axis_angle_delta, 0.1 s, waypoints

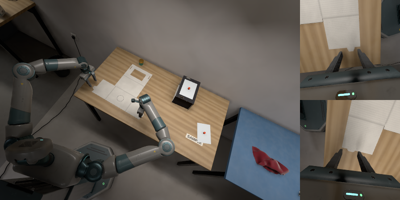R 569 -370 72, 0 1 -100, 99 -12 -1, 62. L 696 140 76, -2 -7 -100, -99 17 1, 62. Base. Camera 146 -432 1214, 44 3 -90, 29 -95 11

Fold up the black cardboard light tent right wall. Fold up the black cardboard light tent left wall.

right position: 0.4 -2.4 -2.9; rotation: -0.08 -0.02 -1.00 5.8
left position: -0.3 0.5 -3.3; rotation: 0.81 -0.26 -0.53 5.7
base: 0.0 0.1 0.0
